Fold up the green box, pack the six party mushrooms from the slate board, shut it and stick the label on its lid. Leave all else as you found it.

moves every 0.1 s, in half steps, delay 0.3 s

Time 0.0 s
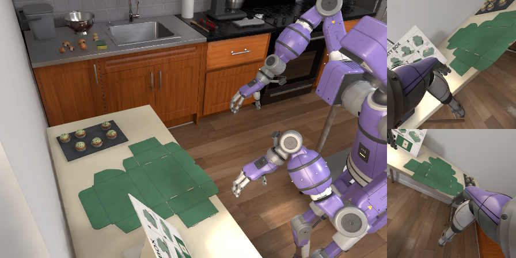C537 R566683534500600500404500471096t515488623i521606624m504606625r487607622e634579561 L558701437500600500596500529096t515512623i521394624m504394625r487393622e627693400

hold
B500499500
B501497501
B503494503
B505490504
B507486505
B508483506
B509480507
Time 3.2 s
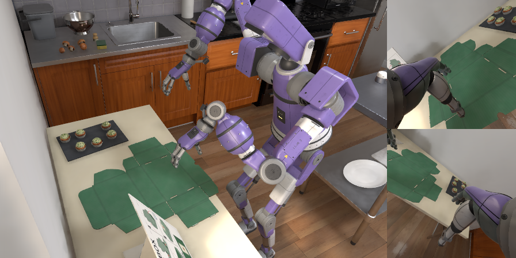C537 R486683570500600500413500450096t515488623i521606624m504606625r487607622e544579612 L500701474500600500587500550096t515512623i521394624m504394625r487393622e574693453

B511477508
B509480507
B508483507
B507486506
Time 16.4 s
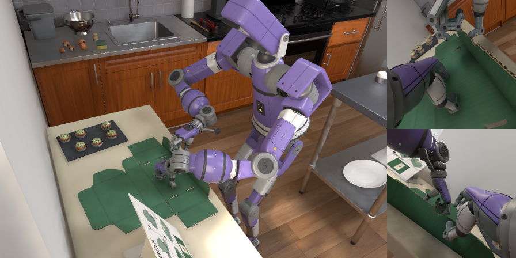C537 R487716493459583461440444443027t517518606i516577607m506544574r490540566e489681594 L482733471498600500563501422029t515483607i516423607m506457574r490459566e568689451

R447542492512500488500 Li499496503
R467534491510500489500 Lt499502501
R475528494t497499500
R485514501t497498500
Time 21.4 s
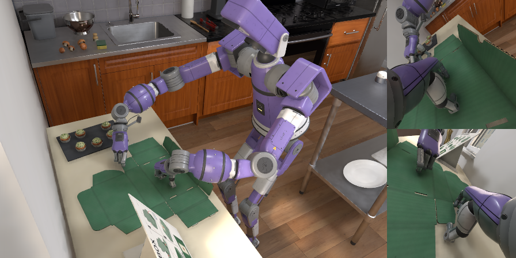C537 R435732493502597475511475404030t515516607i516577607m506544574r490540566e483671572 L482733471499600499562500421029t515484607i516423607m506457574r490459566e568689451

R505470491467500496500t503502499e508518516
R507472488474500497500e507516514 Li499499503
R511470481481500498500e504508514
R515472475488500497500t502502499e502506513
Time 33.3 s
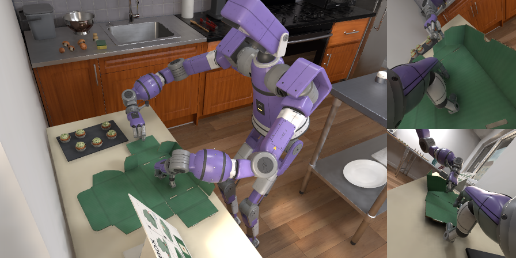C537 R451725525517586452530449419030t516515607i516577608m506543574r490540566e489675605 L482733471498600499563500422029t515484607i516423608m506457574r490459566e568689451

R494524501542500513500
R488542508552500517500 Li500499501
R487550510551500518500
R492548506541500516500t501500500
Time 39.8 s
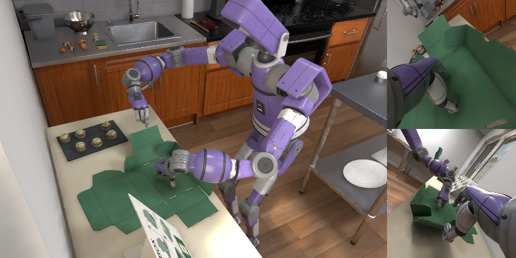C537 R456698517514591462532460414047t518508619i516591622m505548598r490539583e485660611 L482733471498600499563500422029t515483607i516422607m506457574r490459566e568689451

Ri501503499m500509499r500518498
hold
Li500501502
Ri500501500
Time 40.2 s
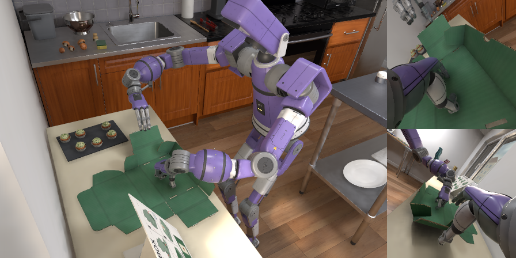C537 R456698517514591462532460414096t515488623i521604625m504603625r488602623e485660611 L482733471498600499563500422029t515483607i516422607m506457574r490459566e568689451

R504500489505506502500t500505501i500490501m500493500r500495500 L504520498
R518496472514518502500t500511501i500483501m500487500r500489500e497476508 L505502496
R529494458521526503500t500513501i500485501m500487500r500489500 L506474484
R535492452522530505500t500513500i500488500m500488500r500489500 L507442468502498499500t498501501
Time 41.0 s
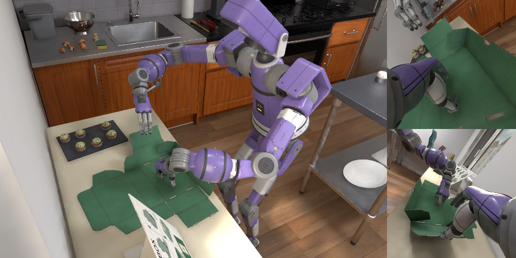C537 R461696509505596474516474405070t515503624i521586625m504590625r488592622e483654610 L483726466499600500563500423028t513483609i516423609m506457574r490459566e569685448

R552540429521524501500t500502500i500499500m500498500 L501508395505468506500t501503499i500496500m500500502r500500502
R552550429520522500500t500503500i500498500e482508411 L501510395505468506500
R543562442515520499500t500499500i500501500e489516421 L501514400505470506500i499494501
R528576460511516499500 L499518410503472507500
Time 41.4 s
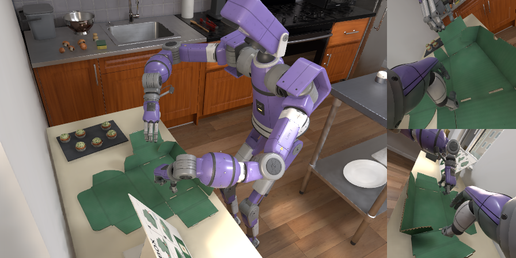C537 R471700497500599490498490401057t515511624i521582625m504584625r488585622e479652598 L484722447496600503575505434018t516477607i517430606m506456571r490459563e573683443

R516586482504512500500 L496532436501480502500
R507592492500508500500 L491546467499490498500
R503584496500504500500 L488546494498496496500
R500566500500504500500 L492526502496498497500
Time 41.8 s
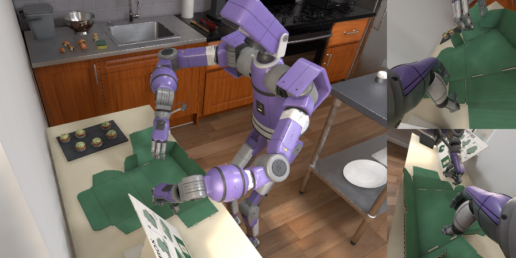C537 R479713487500600500485500401057t515511624i521582625m504583625r488584622e478658585 L483725428490599506587511451028t516483607i516423607m506456574r490459566e573681441

R502546499
R500534500
R501532502
Ri500502500
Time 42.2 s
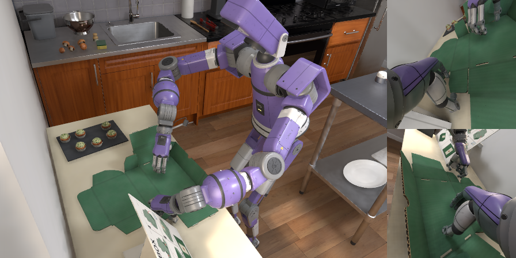C537 R479729486500600500482500402057t515511624i521582625m504583625r488584622e480665583 L482732425492600504588509454028t516483607i516423607m506456574r490459566e570681443

Rt500503501i501503501 L497504499
Rt500504501i501504501m500502501
hold
Rt500505501i501505501
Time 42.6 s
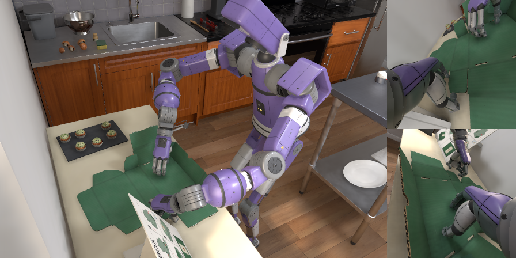C537 R479729486500600499481499402058t515508624i521580625m504582625r488584622e480665583 L482731426492600504588509454028t516483607i516423607m506456574r490459566e570681443

Rt500505500i501506500
Rt500506500m501502501 L496502495
L495502494
Rt500506500i501506500
Rt500507500m500502501
hold
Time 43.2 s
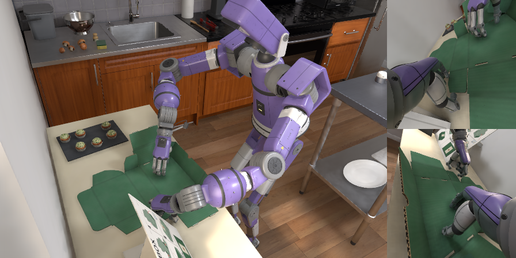C537 R479729486500600500481499402059t515509624i521582625m504583625r488584622e480665583 L482732426492600504588509454028t516483607i516423607m506456574r490459566e570681443

hold
Rt500508500
Ri499502501
Rt500509501
hold
Rm500502501
Rt500506500i500500499m500499500
Rt501510499i500497499m500498499 L497504499
Rt501515498i500494499m500496499 L496510500
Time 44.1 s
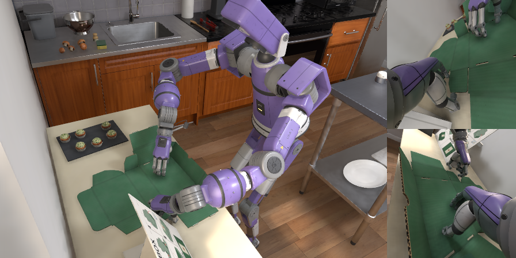C537 R479729486500600500481500402060t515509625i521584626m504583625r488584622e480665583 L482732425492600504588509454028t516483607i516423607m506456574r490459566e570681443

R501532506i500494500 L496516502
Rt501514499m500498500 L492512506
Rt501511500i500495501 L491508509
Rt501509500i500495500m500502500 L491506509
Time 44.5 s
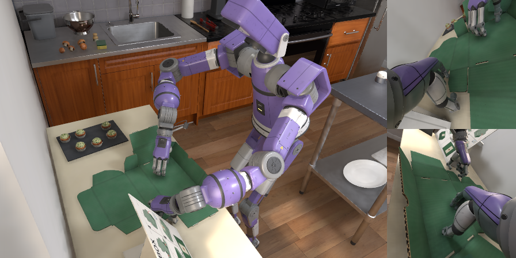C537 R479729486500600500481500402059t515509624i521584625m504580624r488584622e480665583 L482733426492600504588509454028t516483607i516423607m506456574r490459566e569681444

Rt501507500i500497500 L491506509
Rt501506500m500502501 L492504506
L492502506504502503500t500499499
Rt501505501i500499501 L494498505509500514500
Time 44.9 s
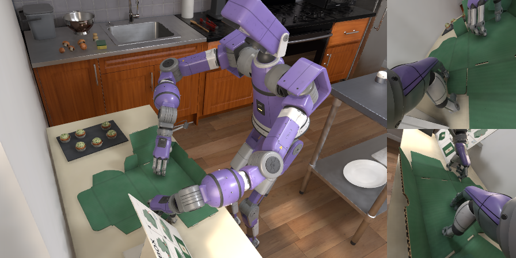C537 R479729486500600500481500402059t514508624i521584625m504581624r488584622e480665583 L481733427492600503588508454029t515484607i516423607m506456574r490459566e569681444

L495494504515500526500t501498499
L499488503518500533500
L498484501520500537500t503498499
Rt501508500i501498500 L497478504520500537500
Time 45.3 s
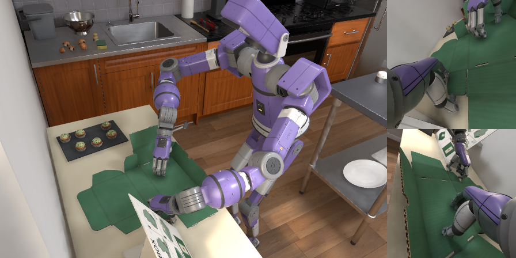C537 R479729485500600499481499402060t515508624i520583625m504581625r488584622e480665583 L481732427484598508587518454030t514485607i516423607m506456574r490459566e571683444

Rt501509500 L496474506519500535500
L494470510516500528500t503498499
L489470514513500523500t504498499
L484472518510500515500t504498499
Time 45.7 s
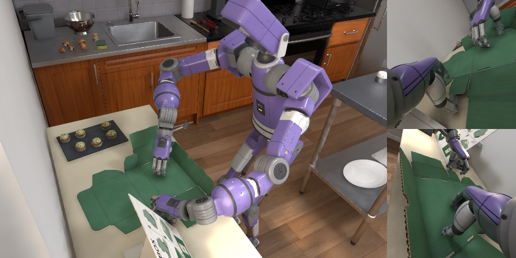C537 R479729485500600499481499402060t515508624i520583625m504581625r488584622e480665583 L481728427461590520579544458030t514484607i516423607m506456574r490459566e576688445

Rt501508500 L483474524508500512500t504498499
L476474533
L468474544e499506507
L459484555t503502500e494506510
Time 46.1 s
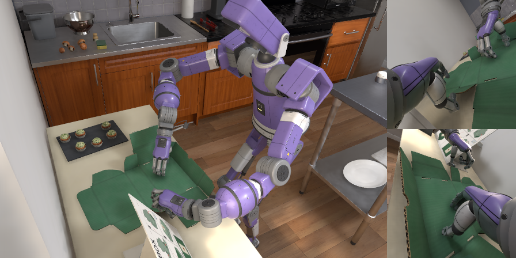C537 R479729486500600500481499402060t515508624i520583625m504581625r488584622e480665583 L479720429450583525573556461027t516482606i516423607m506456574r490459566e578690447

Rt501507500 L458498560
L455512563501500497500t502505501
Ri500498500 L455516559497500495500
L459520553495500489500t500503501
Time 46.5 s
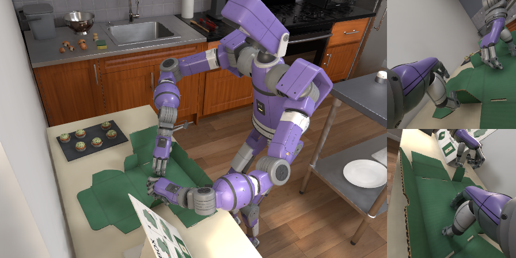C537 R479729486500600499481499402060t515508624i521584625m504582625r488584622e480665583 L473715439450583526573556461026t518480606i516423607m506456574r490459566e577691448

Rt500506500 L463534548493500486500t499502500
L471546536492500484500t498502500
L475548527490500485500
L484540517491500486500t498501500
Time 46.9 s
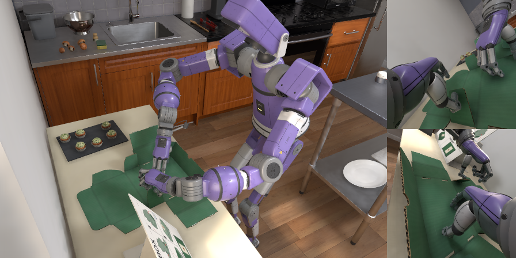C537 R479729486500600499481499402060t515508624i520584625m504581625r488584622e480665583 L465720450456587523577550460030t518484607i516423607m506456574r490459566e571692452

L491528509495500489500t499500500
L496514502497500495500
Ri501499500 L498502496
Rt500505500 L506480488502500504500t499499499
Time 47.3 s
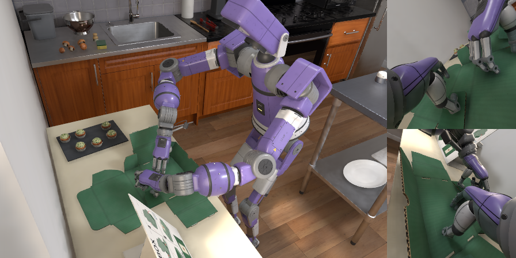C537 R479729486500600499481499402060t515508624i520583625m504581625r488584622e480665583 L462727454464592519581540457030t516485607i516423607m506456574r490459566e566690455

L513458476504500509500
L524450462508500512500
Rt500505501 L533456449508500512500
L540470439506500508500t501500500
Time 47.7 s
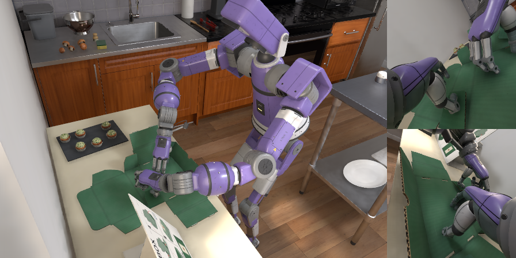C537 R479729486500600499481499402060t515508624i521583625m504581625r488584622e480665583 L463723452462591519580542458029t516484607i516423607m506456574r490459566e568690453

L539484437
L523494460
Rt500506500
hold
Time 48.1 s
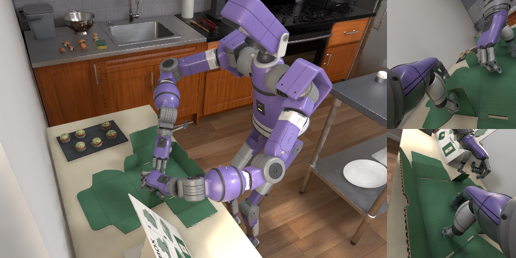C537 R479729485500600500481500402060t515508624i521583625m504581625r488584622e480665583 L471716441457587523577549459029t516483607i516423607m506456574r490459566e575690448

Rt500507500i500498500
hold
Rt500506500
Ri500499500 L497504499
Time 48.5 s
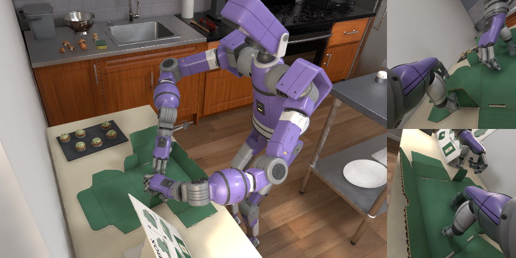C537 R479729486500600500481500402060t515508624i521583625m504581625r488584622e480665583 L472716439457587523577549459029t516483607i516423607m506456574r490459566e576690447

L497506499
hold
Rt500505501
hold
hold
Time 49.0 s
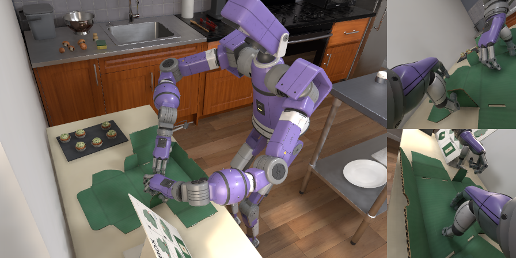C537 R479729486500600499481499402060t515508624i520583625m504581625r488584622e480665583 L472716439457587523577549459029t516483607i516423607m506456574r490459566e575690447

hold
Rt501506500
Rt501507500i501498501
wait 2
L533480485498500496500t499506506i499495506
L566460475497500493500t499510513i499489515
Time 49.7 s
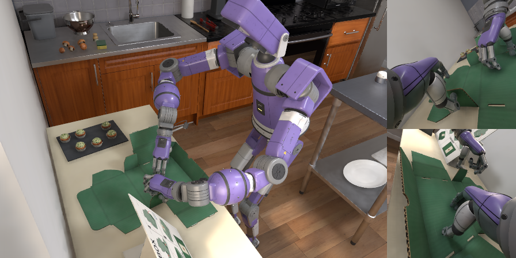C537 R479729486500600499481499402060t515508624i521583625m504581625r488584622e480665583 L472716440457587523577549459029t516483607i516423607m506456574r490459566e575690447

L586456481t499512515i499488516
Rt500506500 L586468504498500496500t500507511e591504472
L586480528t501503505
L585488548t500501502
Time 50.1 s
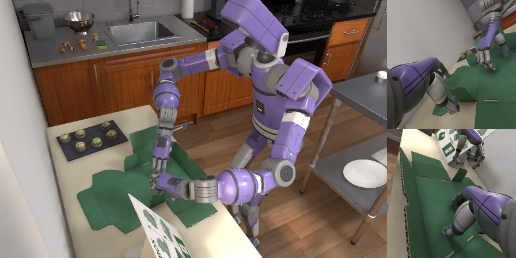C537 R479729486500600499481499402060t515508624i521583625m504581625r488584622e480665583 L483710436459589521579546459044t515493619i515411622m506456574r490459566e586690443

Ri500499500 L586494559
L585496564503502501500t500501500
L584496564t499501500
L583498563504502503500
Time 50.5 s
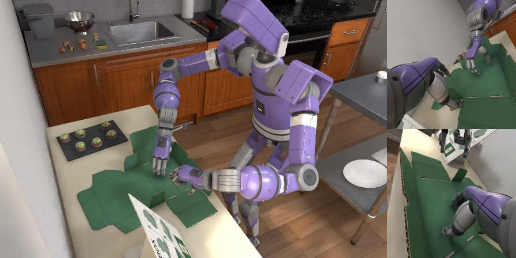C537 R479729486500600499481499402060t515508624i521583625m504581625r488584622e480665583 L501706445460589520579545459048t515496625i515409625m506456574r490459566e606692441

Rt500505500 L577508559504502505500
L563524548505500506500
L534558530510500513500
L503582512513500518500
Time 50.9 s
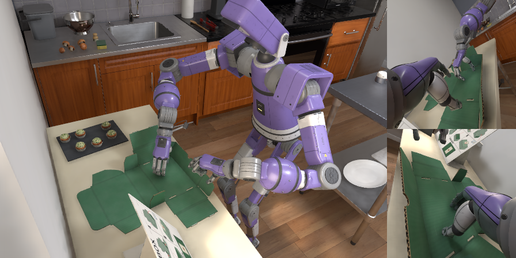C537 R479729486500600499481499402060t515508624i520583625m504581625r488584622e480665583 L518706458458588521578547459049t515497624i515409625m506456574r490459566e626692444

L472570491509502514500
L449532476
Ri501500500 L432508473500504500500
Rt501504501 L425504482499506498500t500499500
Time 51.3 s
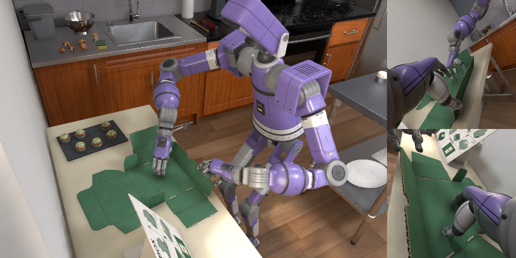C537 R479729486500600499481499402060t515508624i520583625m504581625r488584622e480665583 L521718462449582527573557462049t515498624i515409625m506456574r490459566e632699454

Rm500501500 L426502502500508500500t500499500
L427502524500510500500
Rt500505500 L440502546500510500500t500498500
Ri500499500 L455500559500510500500
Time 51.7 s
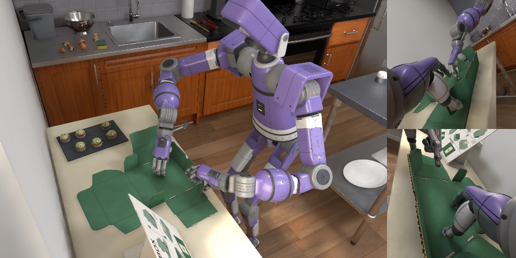C537 R479729485500600499481499402060t515508624i521583625m504581625r488584622e480665583 L507719459450582529571558459050t515499624i515409625m506456574r490459566e616701452

Rt500506501 L474500567500510500500t500497500
L491500570500508500500
L509502560500504500500
L518502547
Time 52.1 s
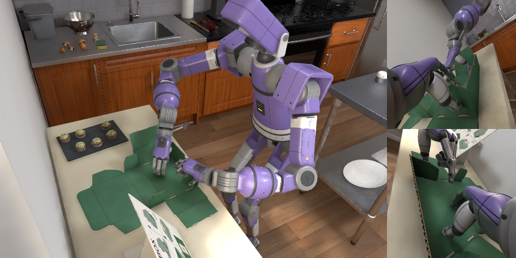C537 R479729486500600499481499402060t515508624i520584625m504581624r488584622e480665583 L498719470453582532568557454050t514498624i515409625m506456574r490459566e606703453

Rt501508500i500498501m500500501 L516502528
Rt501509500i500497501 L509504514
Lt505500500
L498504496
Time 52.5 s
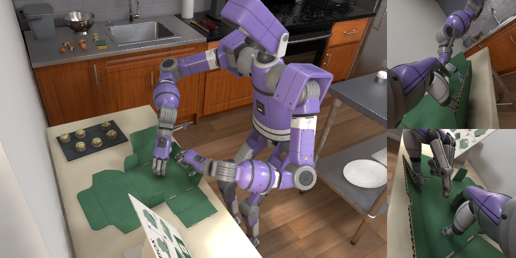C537 R479729486500600500481500402060t515508624i520584625m504581625r488584622e480665582 L500719480453582533567557452048t511496624i515409625m506456574r490459566e609705456

L484504472502496499500t507500500
L473502442502492499500t507501501
L481502423502490499500
L502502420500490500500
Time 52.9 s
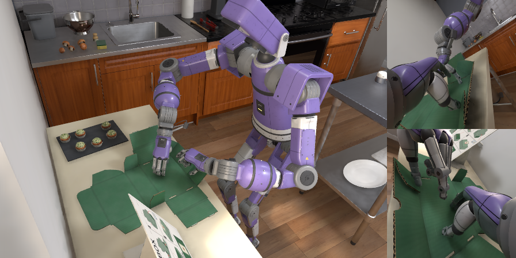C537 R479729486500600499481499402059t515508624i520583626m504581625r488584622e480665583 L500719479453582533567557453047t515495624i515409625m506456574r490459566e609705456

L528502425500490500500t499501500
Rt501508500 L542500438500490500500t497501500
L533502462
hold
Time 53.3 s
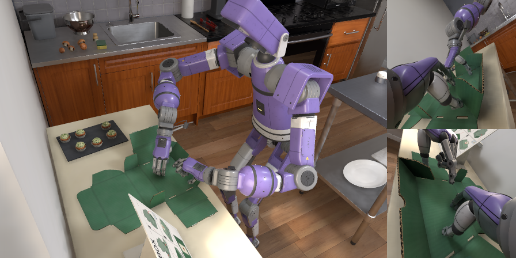C537 R479729486500600499481499402059t515508624i520583626m504581625r488584622e480665583 L500719464451582530570558458049t518497625i515409625m506456574r490459566e610702452

hold
hold
Rt501507500
Ri501498500
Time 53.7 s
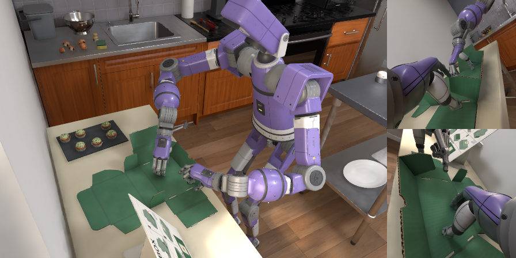C537 R479729486500600499481499402059t515508624i520583626m504581625r488584622e480665583 L504719459450582528571558459050t515498625i515409625m506456574r490459566e614702452

hold
hold
Rm500501500
Rt500506500
Ri500499500
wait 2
L511474477501498497500
L520446457502496495500
L516440455504492489500
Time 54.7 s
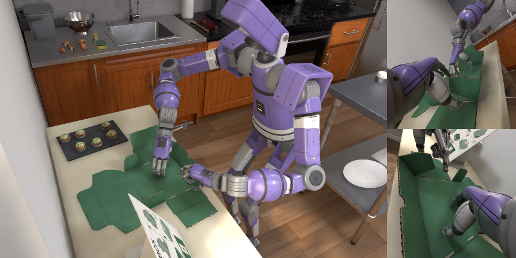C537 R479729486500600499481499402060t515508624i520583625m504581625r488584622e480665583 L504719459450582528571557459050t515498625i515409625m506456574r490459566e614702452

L502456468508488483500
L492466475511486477500
L486472480512484474500
L482474482511482473500
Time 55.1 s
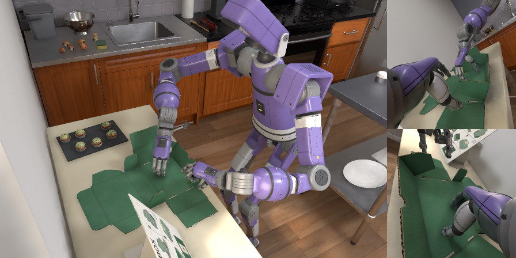C537 R479729486500600499481499402060t514508624i520583625m504581625r488584622e480665583 L508709452453584528576554464050t515498625i515409625m506456574r490459566e616696445

L482476484511480473500
L481476483511480473500
L481478483513480472500
L481478483513480472500
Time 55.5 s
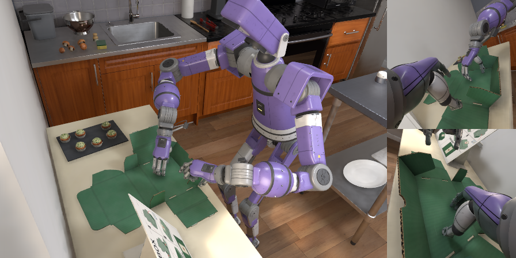C537 R479729486500600499481499402060t514508624i520584625m504581625r488584622e480665583 L506703448466589530588542477050t515498625i515409625m506456574r490459566e611690439

L482480484511480473500
L486488489508488483500
L494498496502496495500
L497502499
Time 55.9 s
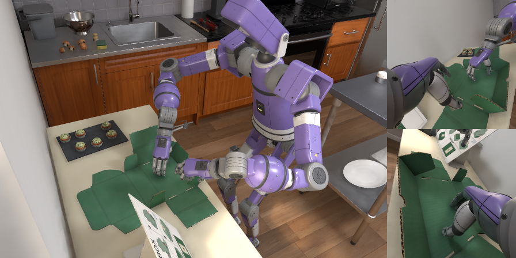C537 R479729486500600499481499402060t514508624i520584625m504581625r488584622e480665583 L503698445479592534597524494050t515498625i515409625m506456574r490459566e604685435

hold
hold
Lt500504500i501493499m500499505r500500501
Lt499517497i502480494m499488524r499499515
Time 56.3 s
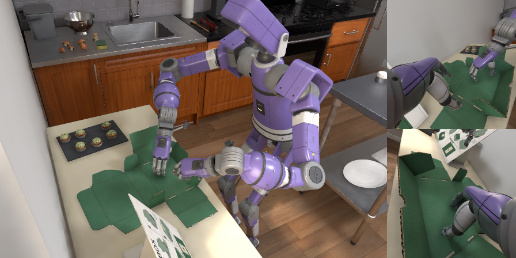C537 R479729486500600499481499402060t514508624i520584625m504581625r488584622e480665583 L502697445482592535598520497050t515498625i515409625m506456574r490459566e602684435

Lt498528490i505469487m497454539r497475542
Lt501531485i505471485m498423529r497439546
Lt499522486i504483490m499426508r498413520
Lt500512490i502490493r500434496
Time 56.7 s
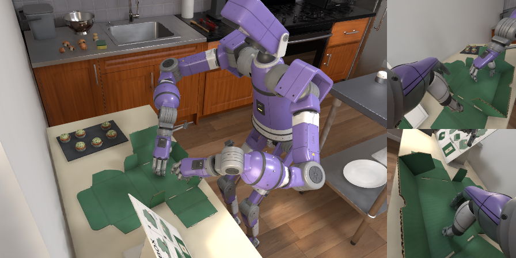C537 R479729486500600499481499402060t514508624i520584625m504581625r488584622e480665583 L502697445482592535598520497081t515513622i517390619m505443601r489457586e602684435

Lt500504495
Lr501491494
L495502498504498498500t501497503i500504503m500504503r500501502
L487504495514492498500t500490508i500510508m500510508r500509508
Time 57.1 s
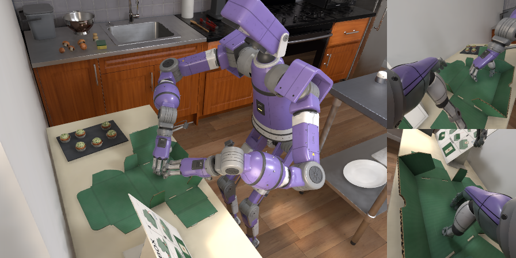C537 R479729486500600499481499402060t514508624i520584625m504581625r488584622e480665583 L502697445482592535598520497096t515536607i521371608m504370609r487372606e602684435

L475506494525486497500t500488509i500512510m500513510r500511509
L470506492532482498500t500490507i500512509m500512509r500512509
L468506493534482497500t500493504i500513508m500512508r500512508
L470506492534482497500i500513507m500513506r500512507
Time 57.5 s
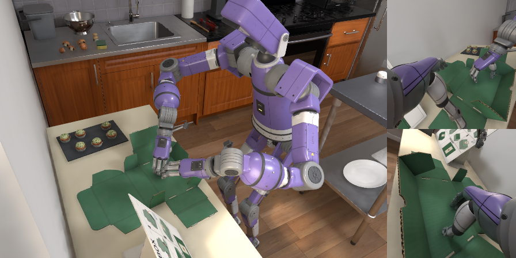C537 R479729486500600499481499402060t514508624i520584625m504581625r488584622e480665583 L500698445481589542598519504096t515528614i521379614m504379616r488378612e601685436

L470506492534482497500t500497502i500512506m500513504r500512505
L471506494534480497500t500496503i500506503m500505502r500505502
L469508495531480496500t500493504m500503501r500504501
L469508495531482496500t500492504i500502501m500502500r500503500
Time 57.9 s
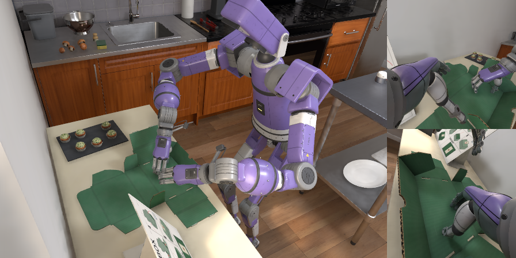C537 R479729486500600499481499402060t514508624i520584625m504581625r488584622e480665583 L494698444476577560597514520096t515520618i521394624m504394625r488393621e596688438

L469506495534482497500
L471508494534482497500t500495502
L471508494534480497500t500495501
L471508494532480498500t500499500i500498499m500501500
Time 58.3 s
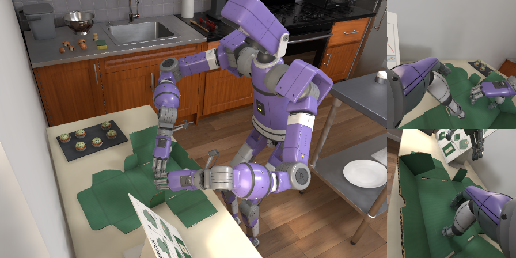C537 R479729486500600499481499402060t514508624i520584625m504581625r488584622e480665583 L488698444470562573594505535096t515513623i521398625m504398625r488398622e593691441

L471510496531482496500t500493502i500503501m500502501
L471514496530484497500t500499500i500499499m500500501
L474516497528484498500m500499500
L476522496526484499500
